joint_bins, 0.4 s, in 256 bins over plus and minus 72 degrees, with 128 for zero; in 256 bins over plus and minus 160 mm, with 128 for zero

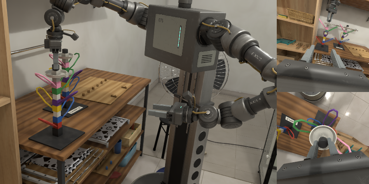R joints 112 13 -117 73 -76 26 168, 618 -176 361, 0 0 -100, 34 94 0, 31. L joints 40 77 -103 129 32 13 -137, 379 236 267, 57 -82 -8, -82 -57 0, 54. Torso joints 827. Base. Camera 1026 981 703, -57 -75 -35, -81 58 8

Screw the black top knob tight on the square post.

128 128 128 127 128 128 129 97 128 128 128 128 128 128 128 125 128 128 128 128
